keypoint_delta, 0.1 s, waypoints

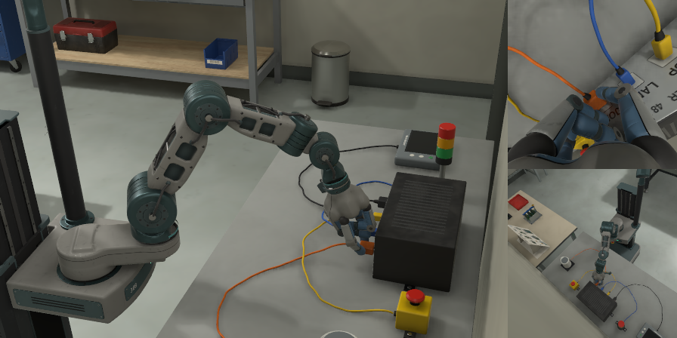R 221 994 1341, 35 93 -11, 88 -37 -30, 0, tips 0 22 128, 22 0 159, 0 -18 95, -22 0 159. Base. Camera 1902, -2 50 86, 100 4 0

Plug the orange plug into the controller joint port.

R502500499500500500500500500t500505494i507500500m500495499r494500500 B500500500
